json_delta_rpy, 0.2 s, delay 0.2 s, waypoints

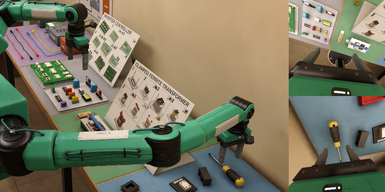R 754 -482 74, 0 1 -100, -97 24 0, 62. L 511 175 261, 0 0 -100, 0 -100 0, 110. Camera -213 -1099 922, 57 66 -49, 77 -63 6

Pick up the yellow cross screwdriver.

{"right": {"position": {"x": 0.2, "y": -3.0, "z": -34.3}, "rotation": {"roll": -0.1, "pitch": -0.2, "yaw": 0.2}}, "left": {"position": {"x": 0.1, "y": 0.2, "z": -0.3}, "rotation": {"roll": 0.0, "pitch": -0.1, "yaw": 0.0}}}
